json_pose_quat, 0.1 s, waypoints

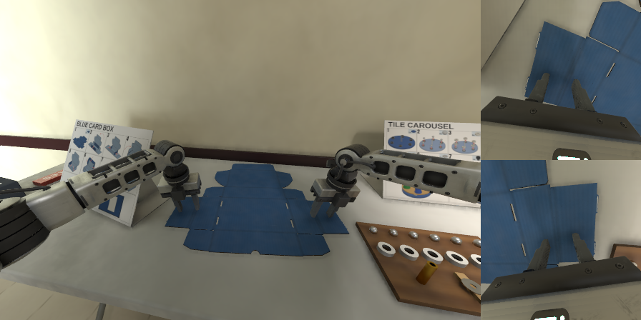R 556 -259 29, 17 10 -98, 8 -99 -9, 45. L 587 167 28, 18 -7 -98, 7 -99 8, 45. Base. Camera 132 -1 408, 91 -1 -42, -1 -100 0
{"right": {"position": [0.556, -0.259, 0.029], "rotation": [0.046, -0.995, -0.036, -0.086], "gripper": 0.045}, "left": {"position": [0.587, 0.167, 0.028], "rotation": [0.039, 0.995, 0.040, 0.088], "gripper": 0.045}, "base": [0.000, 0.000, 0.000]}

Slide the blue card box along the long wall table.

{"right": {"position": [0.558, -0.262, 0.016], "rotation": [0.043, -0.995, -0.035, -0.081]}, "left": {"position": [0.588, 0.164, 0.016], "rotation": [0.041, 0.995, 0.040, 0.087]}}
